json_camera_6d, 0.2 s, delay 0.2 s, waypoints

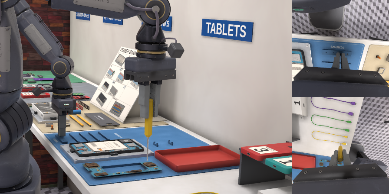R 7 33 1071, -4 98 18, -77 9 -63, 15. L -284 119 1640, -4 98 19, -40 -19 90, 5. Base. Camera 1301, 4 -98 -18
{"right": {"position": [0.007, 0.033, 1.071], "rotation": [0.633, 0.162, -0.757, -0.774, 0.086, -0.628], "gripper": 0.015}, "left": {"position": [-0.284, 0.119, 1.640], "rotation": [-0.913, 0.037, -0.405, -0.405, -0.187, 0.895], "gripper": 0.005}, "base": [0.000, 0.000, 0.000]}

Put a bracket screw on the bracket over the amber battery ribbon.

{"right": {"position": [0.007, 0.033, 1.071], "rotation": [0.632, 0.162, -0.757, -0.774, 0.086, -0.628], "gripper": 0.000}, "left": {"position": [-0.270, 0.101, 1.619], "rotation": [-0.913, 0.039, -0.405, -0.405, -0.188, 0.895], "gripper": 0.006}, "base": [0.000, 0.000, 0.000]}
